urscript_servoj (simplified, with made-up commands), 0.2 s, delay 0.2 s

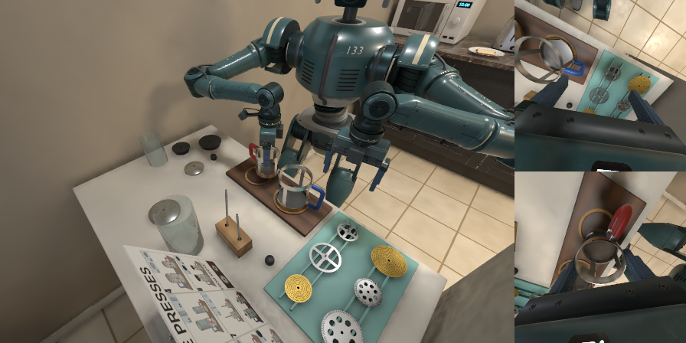R joints 72 34 -81 126 -103 98 153, 330 -87 924, 1 0 -100, -89 -45 -1, 81. L joints 81 50 -72 123 -89 102 -109, 374 184 1002, 0 0 -100, 0 100 0, 110. Torso joints 400. Base. Camera 862 226 1424, -61 -40 -68, -55 83 0
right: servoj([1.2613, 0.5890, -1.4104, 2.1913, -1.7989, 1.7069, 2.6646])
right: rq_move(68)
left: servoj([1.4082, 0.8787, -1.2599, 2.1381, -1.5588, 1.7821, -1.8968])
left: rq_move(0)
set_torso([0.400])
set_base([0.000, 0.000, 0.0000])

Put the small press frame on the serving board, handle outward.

right: servoj([1.2575, 0.6134, -1.4080, 2.1890, -1.8013, 1.7002, 2.6462])
right: rq_move(83)
left: servoj([1.4084, 0.8774, -1.2602, 2.1379, -1.5593, 1.7826, -1.8958])
set_base([0.000, 0.000, 0.0002])
